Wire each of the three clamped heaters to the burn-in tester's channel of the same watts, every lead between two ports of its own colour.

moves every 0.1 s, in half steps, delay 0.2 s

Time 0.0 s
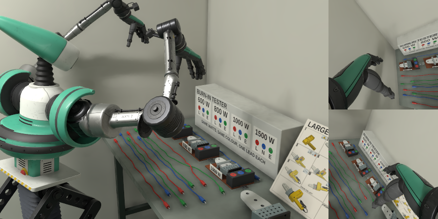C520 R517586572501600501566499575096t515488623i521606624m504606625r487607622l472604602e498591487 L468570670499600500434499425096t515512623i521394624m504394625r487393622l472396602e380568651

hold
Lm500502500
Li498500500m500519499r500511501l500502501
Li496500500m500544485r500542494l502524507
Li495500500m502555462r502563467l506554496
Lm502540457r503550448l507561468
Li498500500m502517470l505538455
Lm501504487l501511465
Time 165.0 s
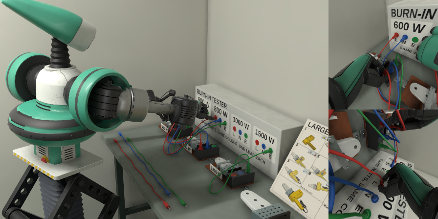C520 R552659661583547529460515590000t515535624i516556625m506544572r490540564l479539558e514608545 L510671666546589493486499401000t514464624i518443625m506456572r490459564l479461558e401637627

R528496503494498498500m500500497r500500497 L498520499503506500500m500500497r500500497
R533496502497500498500m500500497r500500497l500500498 Lm500500497l500500498
R530496502i508465478m500500497r500500497l500500498 Lt506464480m500500497r499500497l500500498
R527496500
Rm500500497r499501498l500501498 Lm500500497r500499498l500499498
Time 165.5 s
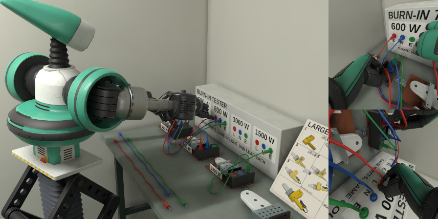C520 R553658662583547530457520588000t517536624i516557625m506544568r491540560l479540554e514604547 L510671666547588494481503402000t515462624i516442625m507456567r491460560l479461554e399638627

L499518502
Lt505467483i506535480r500499499
R527498500m500501498r500502499l500501499 L499512502496494505500t502484494i502517493m500500501
R529498501 L500504500492488504500t500501500i500499500r500501501l500501501
L500502500492490504500
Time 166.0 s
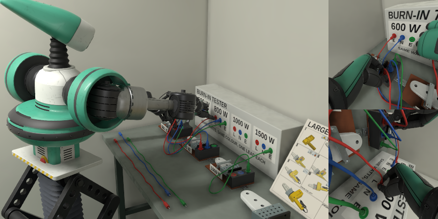C520 R553658662583547530456520588000t518537623i516557625m506544564r490541557l479540552e514604547 L510671666547588494481503402000t515462624i517442626m507456564r490459557l479460552e399638627

R530498500 Lt500502500i500499500
L502502501499498502500t500502500i500500499
Lt500504500i500498500
Lt500506500i499495499m500500504r500500503l500500503
Lm500500505r500500504
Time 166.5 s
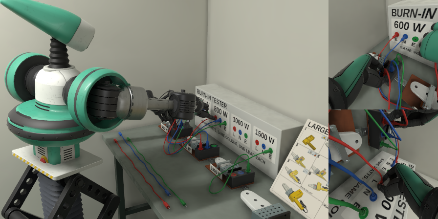C520 R554658662583547530456520588000t520537623i516557625m506545562r490542556l478541551e514604548 L509671666546588493486499401003t515465624i516438626m507456565r490460558l478461553e400637626

Li499499500m500500503r500501503l501501503
Lm500500502r500500502l501500502
L506502502m500500502r500500502
L508504503t500501501r500500502l500500502
L509504501m500500502r500500502
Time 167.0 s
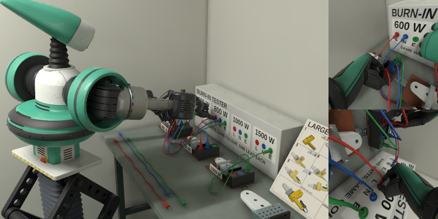C520 R554658662583547530456520588000t520537623i516557625m506545562r490542556l478541551e514604548 L509671666546589493487499401010t515470624i515434626m507456569r491460562l479461557e400637626

Lm500500502r500500502l500500502
Lm499500502
Lm499500502r499499501
Rt500530486i506470485 L500502503m500500502
R518500493506506499500t500512496i502488496 L488488503
R507500490513510502500t500499500i500501500 L473472503
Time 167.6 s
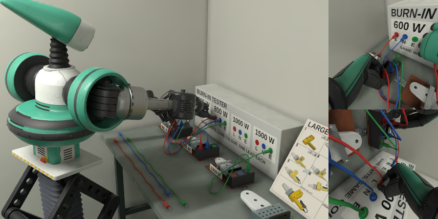C520 R554658662583547530456520588000t520537623i516557625m506545562r490542556l478541551e514604548 L510671666546588493487499401011t515471625i515435626m506457573r490460565l479461559e401637626

R504500491t500498500 L461452499502502504500
R504496491t500497500i500500499 L454436496504504508500
R483476485t500497500i500499499 L453424493509508514500
R460448476502504501500t500495500i500500499m500500501r500500501l500500501 L454420491513512519500e481476533
R439420465503512502500t498495501i500501499m500499505r500500503l500499503 L455416490515514523500
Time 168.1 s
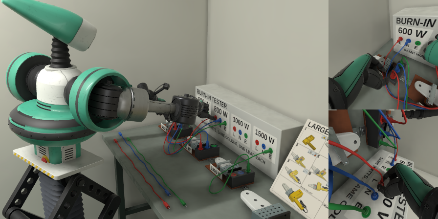C520 R554658661583547529460515590005t520535623i516564626m506545562r490542556l478541551e515607545 L501661666543590494485501401011t515471625i515435626m507457574r490460566l479461559e395638629

R429404458505522504500t497496501m500499504r500499503e522472469 L456418493514514525500
R434402445506532505500t496498501m500499507r500498507l501498505e519472474 L464446506512512524500
R452414430506538505500m500501504r500499505l500500504e517476473 L474484523514512522500
R492466423505536504500m500501504l500500503 L490524527510510517500
R530518425505528504500i499500501m500500502r500500502l500500502 L506542526507506510500
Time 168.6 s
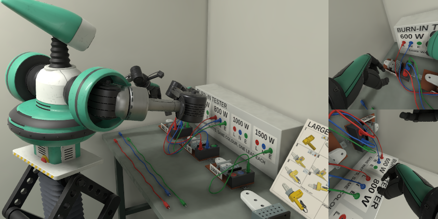C520 R539637649586548517475510596010t516529624i516565625m507544569r490540562l479539556e520601536 L490644666524597502473509404011t515471625i515435626m507457574r490460566l479461559e391631637

R548548441502518504500m500500502r500500502 L513548519504502505500
R543546462502510501500m500500502 L512540514
R524530480r500500501l501500501 L506522509
hold
Rm500499501 L497500500
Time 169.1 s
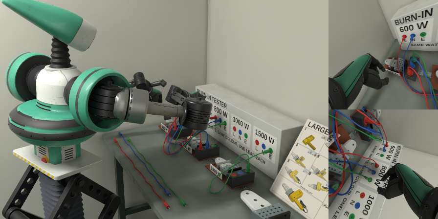C520 R546642634587550504492506600011t515529625i515565626m507544572r490541565l478539558e523604526 L491654672518598506469511406011t515471625i515435626m507457574r490460566l479461559e391631637

hold
Rm500499501
hold
L498498499
L497496498
hold
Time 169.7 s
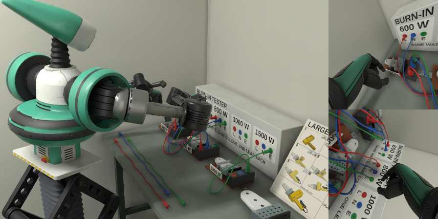C520 R546642634587549504492506600010t515529625i515565626m507543574r490540566l479539559e523604526 L491654672518598506469512406011t515471625i515435626m507457574r490460566l479461559e391631637

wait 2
B499500499
B492503495
B479507488
B465512480
B453516473
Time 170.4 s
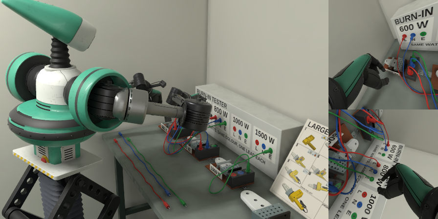C520 R546642634587550503493506600010t515529625i515565626m507543574r490540566l479539559e522604525 L491654672518598506469511406011t515471625i515435626m507457574r490460566l479461559e391631636

B445519468
B440521465
B440521464
B444520466
B452517471
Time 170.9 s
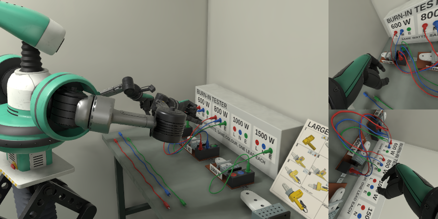C520 R531642607587549495503506600010t515529625i515565626m507543574r490540566l479539559e498604502 L480654650518598504459512409011t515471625i515435626m507457574r490460566l479461559e378631626

B462513477
R506504502499500502500 B474509484
B487504492
hold
hold
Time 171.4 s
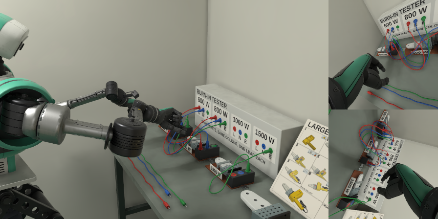C520 R515642583586549487512506599010t515529625i515565626m507543574r490540566l479539559e473604482 L468653632519598503451512414011t515471625i515435626m507457574r490460566l479461559e365631617

hold
hold
hold
R496496499
hold
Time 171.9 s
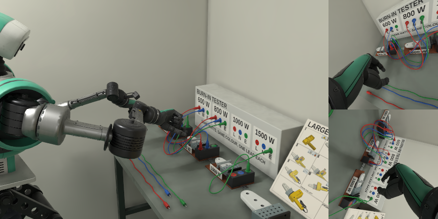C520 R516643583585550486512507599010t515529625i515565626m507543574r490540566l479539559e472604481 L469654632519598502451511414011t515471625i515435626m507457574r490460566l479461559e364631617

hold
hold
hold
R493510465502512501500 L485504524512508514500
R489524430506528502500 L470510548527518527500
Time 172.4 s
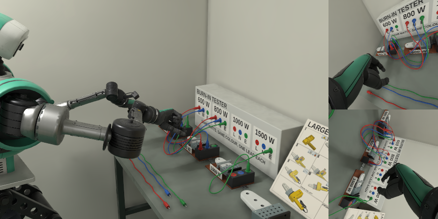C520 R515642583586550486512506599010t515529625i515565626m507543574r490540566l479539559e472604481 L469654631519598502451512414011t515471625i515435626m507457574r490460566l479461559e364631617

R489536403509544504500 L465516558536524536500
R488540395514556505500 L470518552539528541500
R488544395514566505500 L472520549541528542500
R490548399514568505500e490526493 L473524544541528542500
R490552401514568505500 L473532540541528542500
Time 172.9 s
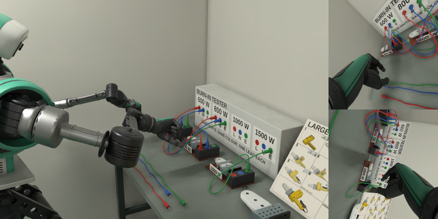C520 R513649565578554467538501592010t515529625i515565626m507543574r490540566l479539559e470609474 L462657642498597523435516426011t515471625i515435626m507457574r490460566l479461559e362627621

R490560401512566507500 L474538543541528542500
R492570410511560505500 L473552540539528541500
R493576421509548504500 L476562537536526539500e491498506
R494574446506530502500 L481568526526518526500
R498562469502514501500 L491558516512508511500
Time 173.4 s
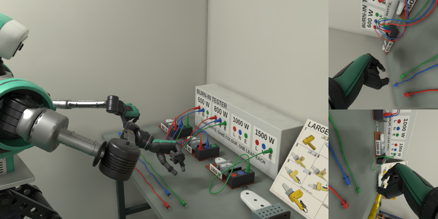C520 R509664539547564438582495557010t515529625i515565626m507543574r490540566l479539559e467616471 L454665655476576560413511451011t515471625i515435626m507457574r490460566l479461559e360625624

R498538489 L495538504503502502500
R498514496
R497502500500500500500
hold
R501500498 L502502501
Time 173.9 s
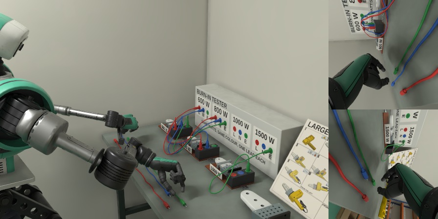C520 R508677531537566434589495545010t515529625i515565626m507543574r490540566l479539559e465621469 L452677659472565571409505459011t515471625i515435626m507457574r490460566l479461559e359627623

R510502493500504500500 L509520501
R519506487500506500500 L515536503
R519518487500508500500 L512538501
R514528491500506500500e499504512 L506530502
R505528496500504500500 L503522500498500499500
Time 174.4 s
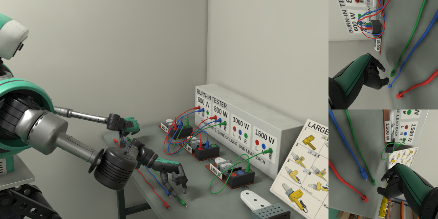C520 R511678529535566433591495542010t515529625i515565626m507543574r490540566l479539559e464621469 L453682660472565570409505459011t515471625i515435626m507457574r490460566l479461559e362628621

R503522500 L500518500
R500518500 L503510502
R500512500 L508506503
R500510500 L506504502
R500510500 L500506500
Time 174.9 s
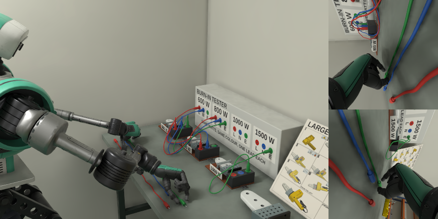C520 R512684529533565432592495540010t515529625i515565626m507543574r490540566l479539559e464623471 L454687660472566570409505459011t515471625i515435626m507457574r490460566l479461559e363629619

R500506500 L496506499
Lt502500500
Rt502499500 Lt503501500
hold
Lt504502500
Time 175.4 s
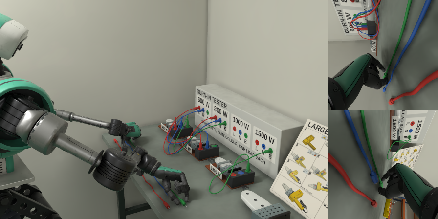C520 R512685529533566432592495540010t513529624i515565626m507543574r490540566l479539559e463623472 L455687660473566570409505459009t513470624i515435626m507457574r490460566l479461559e364629618

Rt503500500i501498499 Lt504501500i500502500
R501504498t502504500i501493499 L496504502t503496501i501506500
R501506498i501494500 L493506500t502497501
L493508500t502496501i500506500
R500508500t502505500i501495500 Lt502495500i501507500
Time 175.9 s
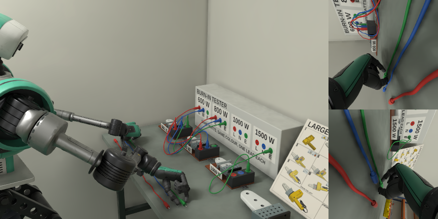C520 R512685529533566432592495540009t513529624i516563625m507543574r490540566l479539559e463623472 L455687660473566570409505459008t513470624i515437626m507457574r490460566l479461559e364629619

Ri501493499 Lt502495500i501508499
Rt502505500i501493499 Lt502494500i501509499
Rt502503500i501492499 Lt503493498i502511497
Rt502506498i501491497 Lt504483494i504520492m500500497r500500498l500499498
Rt503515495i503482493m500500498r500500498l500500498 Lt505475489i505528487r500500497l501500497
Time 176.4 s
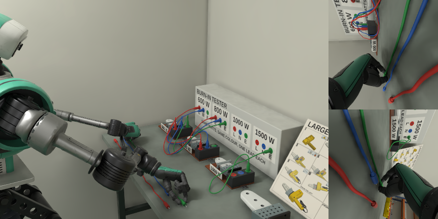C520 R512685529534565432592494540002t513534625i515559627m507543574r490540566l479539559e463624472 L454687659473566570409506459001t513465625i515441627m507457574r490460566l479461559e364630619

Rt504524491i505474488m500500497r500500497 L496510502t504474489i505529486m500500497l501500497
Rt504524490i506472487m500500497l500500497 Li505530486m500500497r500500497l501499498
R497494498t503519493i504476490m500500497r500500497 L496498499t503480492i504526489m500500497r500500497l501500498
R494474501t503515495i504480492m500500497r500500497l501501498 L497476498t504483494i504522491m500500497l500500498
R496446509t502512496i502482493m500500497r500500497l501501498 L504446491t503485495i503519493m500500497r500499497l500500498
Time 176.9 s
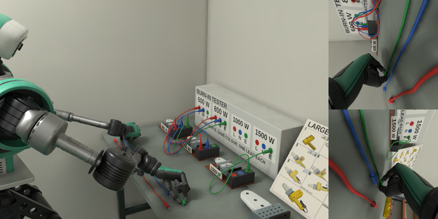C520 R512685529534565432592494540000t514537624i516558626m507543571r490540563l479540556e463624472 L454687660473566570409506459000t513463624i516442627m507456570r490460562l479460556e363630619

R493424520500502500500t502507498i499488496m500500497r500500497l500501498 L509422481t503490497i502513496m500500497l500500498e501476518
R488418526t502504499i499493498m500500497l500500498 L512418474t502494498i502509497m500500497r500499498l500499498
R486424529i501494498m500501498r499501498l500500499 L512424469m500499499r500499499l500499499
R491448523r499502500e511482515 L509448477i501508498r500499500l500499500
R496476512m500500501r500501501l500500501 L505476489m500500502r500500501l500500501
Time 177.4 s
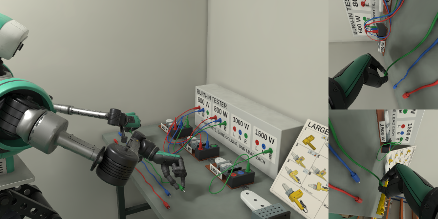C520 R510670533533566432592495539001t514534625i516557626m507544566r490540559l479541553e465620472 L455672656473566570409506459001t514466625i516443626m507456565r490459558l478460553e363626622

Lt501492498i501507498r500500502l501500502
Rm500500502r500500501
hold
Le500510490
Le498532476
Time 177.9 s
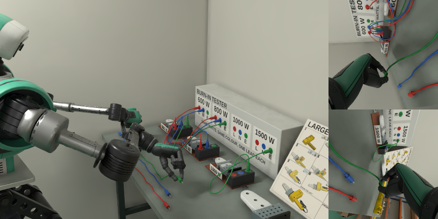C520 R509665535533565432592495539002t514534625i516557626m507544567r490541560l478541554e467618474 L457667654472566570409505459002t514466625i516443627m507456567r490458560l479459554e364625623

Le494548464
Le496554458
Le500550453
Le502548447
Le504544444
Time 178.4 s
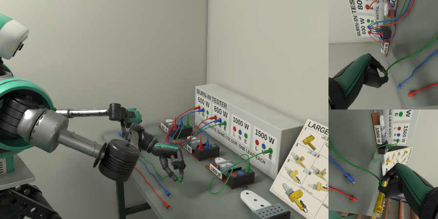C520 R509665535533565432592495539002t514534625i516557626m507544568r490542560l478541554e467618474 L457667653472566570409505459002t514466625i516443627m507456567r490458560l479459554e363633616

L498500499502500501500e506540440
Le510536438
Le513532435
L500502500
R500498500 Le504508481
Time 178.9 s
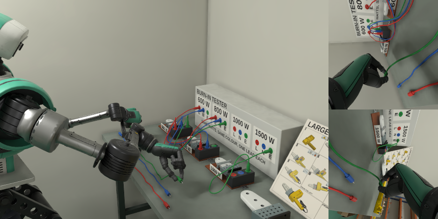C520 R509665535533565432592495539002t514534625i516557626m507544568r490542560l478541554e467617474 L456667654472566570409505459002t514466625i516443627m507456567r490458560l479459554e364643602

hold
hold
hold
R508470513511498508500 L513468502502514501500t500493499m500500501e493488530
R518442530524494518500 L529440504502532504500e489474556
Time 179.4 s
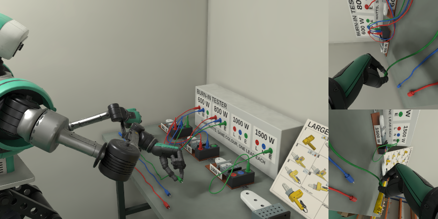C520 R509665535533565432592495539002t514534625i516557626m507544568r490542560l478541554e467618474 L457667654472566570409505459002t514466625i516443627m507456567r490458560l479459554e365646596

R531434550538492525500 L546428509502548507500e492466561
R540446561546492531500 L557440510501558508500e500464552
R545458567551492535500 L565448513501562508500
R545466567554490534500 L569456513501564508500
R544474569554490534500 L571462515500564507500t501492498i501508498
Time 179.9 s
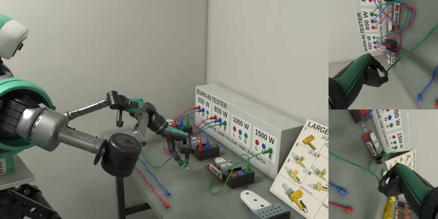C520 R515654547521587455590501544002t514534625i516557626m507544568r490541560l478541554e469613473 L468654655495564577400500493002t514466625i516443627m507456568r490458560l479459554e364640607

R547476571552490533500 L574462517500564507500t501491497m500500499
R549478575548492533500 L577462519501560506500i501509497r500500499
R548482577542494528500t500507498 L583462518501552506500l500500499
R541488569527496517500m500500499 L575468515500532503500t501492498
R532492555514498505500 L562476510500516500500
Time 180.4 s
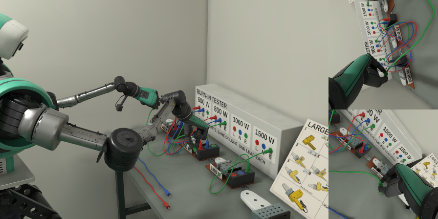C520 R525648564497600494585506552002t514534625i516557626m507544568r490542560l478541554e469611478 L486645659528563572409493541001t514466625i516443627m507456567r490458560l479459554e371626617

R516496532r500500499 L535488503
L512492501
Rt501506498 Lt501492498i501507498
Ri501494499 Lr500500501l500500501
Rm500499501r500500501 Lm500500501
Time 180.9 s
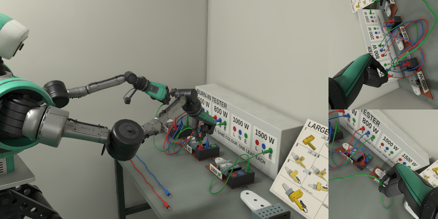C520 R532646576489599506584506554002t514534624i516557626m507544567r490541559l478541554e469609490 L499640661538564567416492554002t513466625i516443626m507456567r490458559l479459554e384613615

L498500499
R497500500 L496500499 B501500500
R493500502 L493500500 B502499499
R490500503 L489500502 B503498498
R488500503500498500500 L486500502500498500500 B505498498
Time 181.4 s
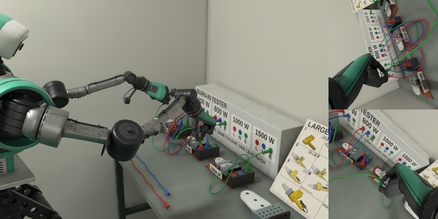C520 R531646577490599506584505554001t514534624i516558627m507543568r490541560l478540554e469610489 L498640661538564567416492554002t513466625i516443627m507456568r490458560l478459555e383614615

R486500502 L483498503e479508515 B506497498
R484500505499498502500 L480498503 B507497497
R481500506 L476500505 B507496496
R476498505500498500500 L473500503500498500500 B508496496
R474498506 L470500503 B509495496
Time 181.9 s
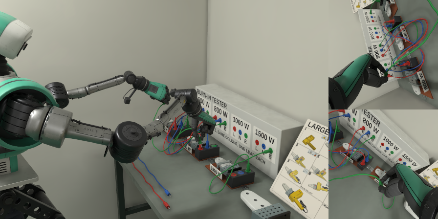C520 R531646577489599506584506555001t514534624i516558627m507543568r490541560l478540554e472611488 L498640661538564567416492554002t513466625i516443627m507456568r490458560l478459555e382616618

R474498506500498500500 L469500502 B511495496
R472500507 L466498505499498502500 B512495495
R470502508499498502500 L462500507 B512494494
R467500508 L461500506500498500500 B512494494
R465498507500496500500e501502488 L458500504500498500500 B513494494
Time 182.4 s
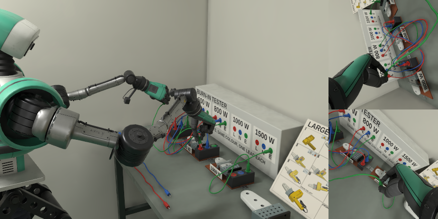C520 R531646577489599506584506554001t514534624i516558627m507543568r490541560l478540554e476612486 L498640661538564567416492554002t513466625i516443627m507456568r490458560l478459555e382620622

R462498507e501502488 L455498504500496500500 B514493494
R463500510500496500500e499504492 L455500507 B515493493
R463500510 L455500507500496500500 B515493493
R461500509502498501500 L454498506 B516493493
R457500511502496501500 L451500506 B516492493
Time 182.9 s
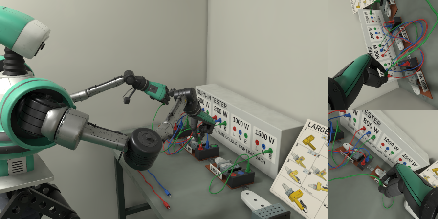C520 R531646577490599506584505555001t514534624i516558627m507543568r490541560l478540554e483613483 L498640661538564567416492554002t513466625i516443627m507456568r490458560l478459555e381624627

R459498509 L451498506500498500500 B516492493
R459500509499496502500 L451500506500496500500 B516492493
R459500509 L449500505 B516492493
R457498511 L449500505499496502500 B516492493
R457498511500498500500 L450500508 B516492493
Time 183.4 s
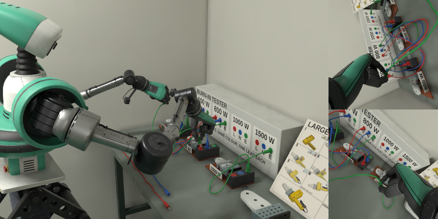C520 R531646577489599506583506555001t514534624i516558627m507543568r490541560l478540554e490615480 L498640661538563567416493554002t513466625i516443627m507456568r490458560l478459555e381627631

R457498511500496500500 L451498506500496500500 B516492493
R459500509500496500500 L451498506 B516492493
R460500508500496500500 L454500506500498500500 B516493493
R461500509 L454500506500498500500 B515493493
R463500510499498502500 L454500506499496502500 B515493493
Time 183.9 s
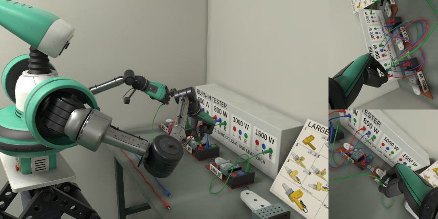C520 R531646577489599506584506555001t514534624i516558627m507543568r490541560l478540554e497617478 L498640661538564567416493554002t513466625i516443627m507456568r490458560l478459555e380627635

R463498510499498502500 L456498505 B514493493
R464498508500496500500 L459498505500498500500 B514493494
R467500508 L462500505500498500500 B513494494
R468500506500498500500 L462500505 B512494495
R470498508500498500500 L465500504500498500500 B511495495
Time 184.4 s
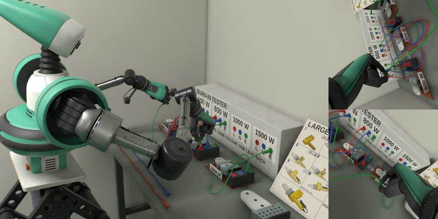C520 R531646577489599506583506555001t514534624i516558627m507543568r490541560l478540554e503619478 L498640661538564567416493554002t513466625i516443627m507456568r490458560l478459555e380624638

R470498508 L465500504 B511495495
R474498506500498500500 L469498502500498500500 B510495495
R479500505e502496501 L474498506 B509495496
R480500503 L476500502502498501500 B508496497
R482498501500498500500t502505499i501493498l500500501 L479498502 B507497497
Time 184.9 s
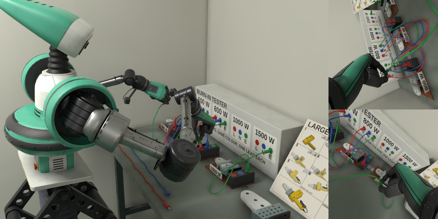C520 R531646577489599506584506554001t514534624i516558627m507543568r490541560l478540554e508620477 L498640661538564567416493555002t513466625i516443627m507456568r490458560l478459555e379621640

R484500505 L482500501500498500500 B506497497
R486498505 L485498504 B505498498
R490498503 L489498502 B504498499
R494500501 L493500500 B502499499
R496500499
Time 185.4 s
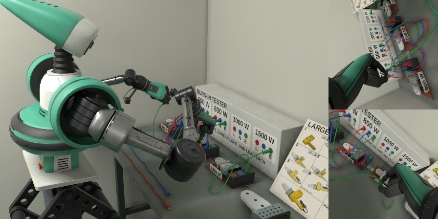C520 R531646577489599506584506555002t514533624i516557626m507543568r490541560l478540555e512620477 L498640661538564567416493554002t513466625i516443627m507456568r490458560l478459555e378617641

hold
L497498500
R500498500
hold
hold
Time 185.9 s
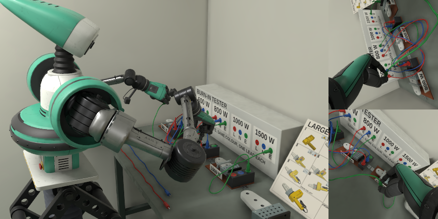C520 R531646577489599506584506554002t514533624i516557626m507543568r490541560l478540555e512620477 L498640661538564567416493554002t513466625i516443627m507456568r490458560l478459555e378617641

hold
R525494523508498506500t500506499i501494498 L526502504500510503500
R553490549516496512500 L556506511500522503500
R579492572529494518500 L583510518501536506500
R590498583538494525500 L594516524500548507500
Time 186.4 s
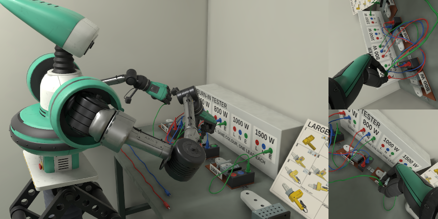C520 R534645580487599509583506555002t514533625i516557626m507543568r490541560l478540555e512620478 L501641662540564566419491558002t513466625i516443627m507456568r490458560l478459555e380617641

R592514587545494530500 L597520526501554508500
R585532587548492530500 L593524528501554506500
R566558573541494525500 L586528528502548504500
R545574557531496518500t501507498i501494498l501500499 L576530528502538504500t501491498
R520576537520500510500m500501499r500500499 L560528524502522501500m500500499
